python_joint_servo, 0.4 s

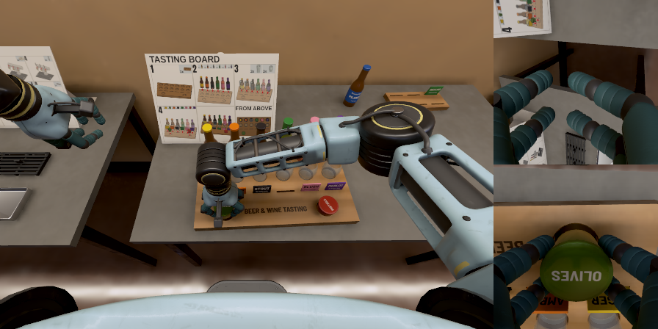R joints 78 4 -106 93 77 -74 1, 348 65 891, -1 -1 -100, -4 100 -1, 35, tips 19 -25 130, 19 26 131, -19 26 131, -19 -25 131. L joints 55 92 -42 133 84 -81 42, 421 330 1124, 39 0 -92, -92 0 -39, 12, tips 19 1 128, 19 -27 131, -19 -27 131, -19 0 125. Torso joints 780. Base. Head 0 57. Camera 123 2 1466, 54 0 -84, 0 -100 0
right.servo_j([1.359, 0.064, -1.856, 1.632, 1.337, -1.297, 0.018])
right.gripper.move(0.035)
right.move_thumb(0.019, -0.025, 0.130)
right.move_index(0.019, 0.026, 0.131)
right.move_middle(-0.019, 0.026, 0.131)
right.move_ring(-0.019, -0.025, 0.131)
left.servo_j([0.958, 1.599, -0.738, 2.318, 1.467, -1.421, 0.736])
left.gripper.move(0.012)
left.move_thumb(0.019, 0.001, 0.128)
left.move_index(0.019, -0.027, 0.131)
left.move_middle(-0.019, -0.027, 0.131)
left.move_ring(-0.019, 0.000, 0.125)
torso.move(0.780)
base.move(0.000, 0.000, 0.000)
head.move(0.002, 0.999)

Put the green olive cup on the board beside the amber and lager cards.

right.servo_j([1.351, 0.066, -1.863, 1.628, 1.328, -1.288, 0.016])
right.gripper.move(0.020)
right.move_thumb(0.019, -0.011, 0.126)
right.move_index(0.020, 0.003, 0.124)
right.move_middle(-0.018, 0.003, 0.123)
right.move_ring(-0.018, -0.003, 0.124)
left.gripper.move(0.013)
left.move_thumb(0.018, 0.002, 0.128)
head.move(0.003, 0.999)
